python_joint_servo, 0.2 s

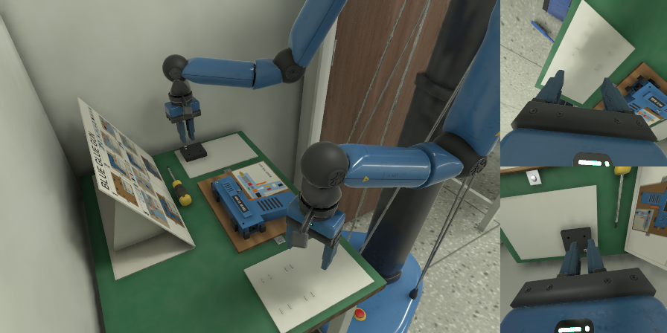R joints 15 19 80 1 -99 65, 536 -334 873, 0 1 -100, 98 18 0, 18. L joints -1 -4 112 0 -108 -149, 405 210 892, 0 0 -100, 50 -87 0, 70. Torso joints 753. Base. Camera 660 542 1432, -28 -73 -62, -93 37 -1
right.servo_j([0.258, 0.328, 1.391, 0.009, -1.721, 1.130])
right.gripper.move(0.018)
left.servo_j([-0.014, -0.070, 1.954, 0.003, -1.883, -2.605])
left.gripper.move(0.070)
torso.move(0.753)
base.move(0.000, 0.000, 0.000)

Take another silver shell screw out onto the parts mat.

right.servo_j([0.152, 0.280, 1.464, 0.011, -1.757, 1.117])
